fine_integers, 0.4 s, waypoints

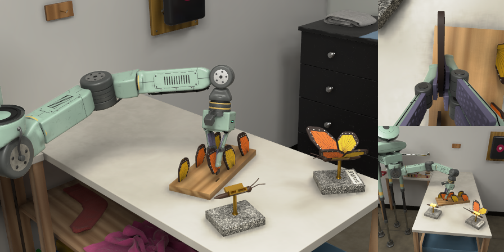R 784 147 88, -14 -25 -96, -84 55 -2, 4. Camera 534 -1388 852, 11 92 -39, 99 -13 -4
78412,14654,8803,13704,-25379,2273,389

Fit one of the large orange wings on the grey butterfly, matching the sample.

79088,12178,11056,17598,-24210,3345,42
